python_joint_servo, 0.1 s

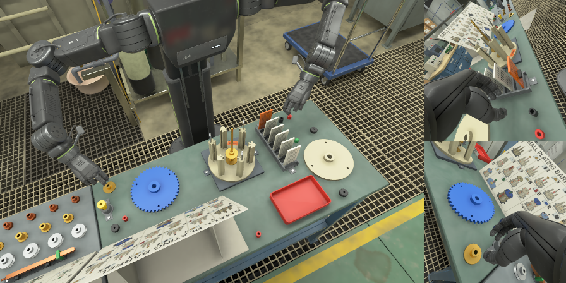R joints 112 120 -124 108 102 -50 -46, 315 -492 86, 0 1 -100, 88 47 0, 29, tips 12 19 104, 20 60 106, 5 60 105, -8 33 55, -18 33 50. L joints 100 78 -121 126 97 -37 -29, 389 223 118, 0 -1 -100, -40 92 0, 24, tips 13 -21 105, 20 -58 106, 5 -58 105, -8 -34 55, -18 -32 50. Torso joints 769. Base. Camera 837 -281 824, -53 21 -82, 44 90 -6
right.servo_j([1.946, 2.087, -2.171, 1.892, 1.774, -0.875, -0.807])
right.gripper.move(0.029)
right.move_thumb(0.012, 0.019, 0.104)
right.move_index(0.020, 0.060, 0.106)
right.move_middle(0.005, 0.060, 0.105)
right.move_ring(-0.008, 0.033, 0.055)
right.move_little(-0.018, 0.033, 0.050)
left.servo_j([1.749, 1.367, -2.111, 2.195, 1.697, -0.653, -0.504])
left.gripper.move(0.024)
left.move_thumb(0.013, -0.021, 0.105)
left.move_index(0.020, -0.058, 0.106)
left.move_middle(0.005, -0.058, 0.105)
left.move_ring(-0.008, -0.034, 0.055)
left.move_little(-0.018, -0.032, 0.050)
torso.move(0.769)
base.move(0.000, 0.000, 0.000)

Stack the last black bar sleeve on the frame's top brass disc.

right.servo_j([1.946, 2.087, -2.171, 1.892, 1.773, -0.874, -0.807])
right.move_thumb(0.012, 0.019, 0.105)
right.move_ring(-0.008, 0.034, 0.055)
right.move_little(-0.017, 0.033, 0.050)
left.servo_j([1.677, 1.408, -2.145, 2.217, 1.711, -0.623, -0.671])
left.move_little(-0.017, -0.032, 0.049)
